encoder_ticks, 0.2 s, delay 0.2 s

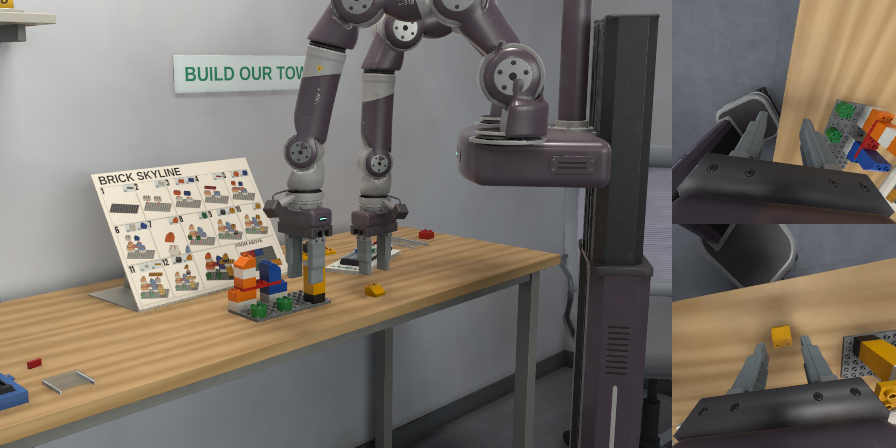R joints -27 35 56 86 1 3 60, 327 -53 844, 0 0 -100, 56 83 0, 46. L joints 4 35 44 88 -2 13 -128, 412 219 893, 0 1 -100, 81 -58 0, 47. Torso joints 821. Base. Camera 81 1600 1261, 19 -96 -19, -98 -19 -1
1741,2446,2690,3022,2063,2081,2726,46,2099,2445,2546,3046,2025,2199,589,47,821,0,0,2048

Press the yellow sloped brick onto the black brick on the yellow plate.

1745,2468,2695,3005,2069,2071,2716,46,2099,2445,2546,3046,2025,2200,589,47,821,0,0,2048
